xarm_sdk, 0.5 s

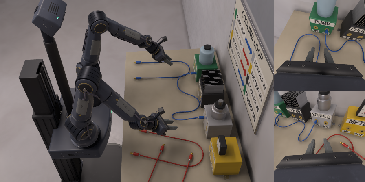R 514 -173 128, 73 34 -59, 43 -90 0, 29. L 534 299 136, 64 9 -76, 13 -99 0, 32. Base. Camera 415 -1143 1386, -4 69 -72, 100 0 -6
right.set_servo_cartesian([514.2, -173.1, 127.5, -180.0, -53.8, 25.3])
right.set_gripper_position(227)
left.set_servo_cartesian([534.0, 298.9, 136.4, 180.0, -40.2, 7.7])
left.set_gripper_position(249)
base.move(0.0, 0.0, 0.0)

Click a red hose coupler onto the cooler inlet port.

right.set_servo_cartesian([474.1, -220.1, 109.5, -181.2, -49.1, 47.6])
left.set_servo_cartesian([533.8, 299.0, 136.4, 180.0, -40.2, 7.7])
base.move(-0.1, 0.0, 0.0)
